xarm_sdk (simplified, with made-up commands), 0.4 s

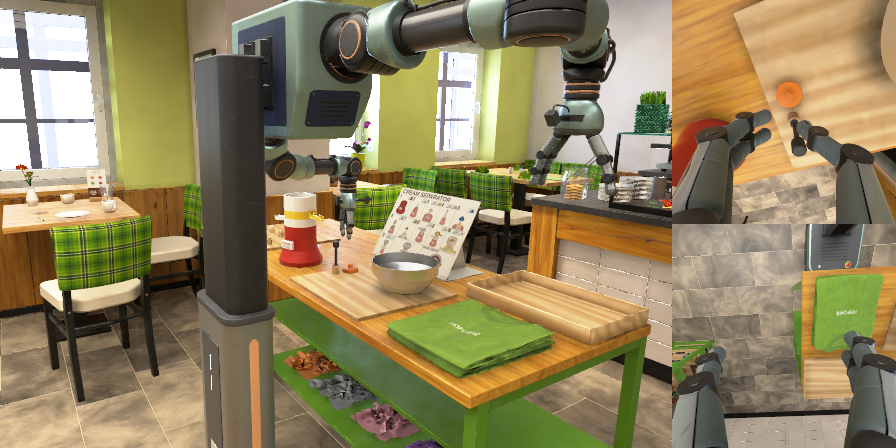R 392 -430 440, 0 0 -100, 0 100 0, 126, tips 0 -75 146, 12 74 147, -12 74 147. L 489 470 150, 0 0 -100, -36 -93 0, 28, tips 0 23 146, 12 -22 147, -12 -22 147. Base. Camera -482 -1002 562, 52 83 -21, 85 -53 0
right.set_servo_cartesian([392.2, -430.2, 439.8, 180.0, -0.2, -180.0])
right.set_gripper_position(850)
right.move_thumb(0.0, -74.9, 145.6)
right.move_index(11.5, 73.6, 146.7)
right.move_middle(-11.5, 73.6, 146.7)
left.set_servo_cartesian([488.6, 469.7, 150.1, -179.9, 0.1, -21.0])
left.set_gripper_position(185)
left.move_thumb(0.0, 23.0, 145.7)
left.move_index(11.5, -21.6, 146.7)
left.move_middle(-11.5, -21.7, 146.6)
base.move(0.0, 0.0, 0.0)

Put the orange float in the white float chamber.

right.set_servo_cartesian([392.1, -430.1, 439.8, 180.0, -0.2, -180.0])
left.set_servo_cartesian([492.6, 458.5, 91.7, -179.8, 0.0, -21.1])
left.set_gripper_position(190)
left.move_thumb(0.0, 22.9, 145.8)
left.move_index(11.5, -22.0, 146.8)
left.move_middle(-11.5, -22.1, 146.7)
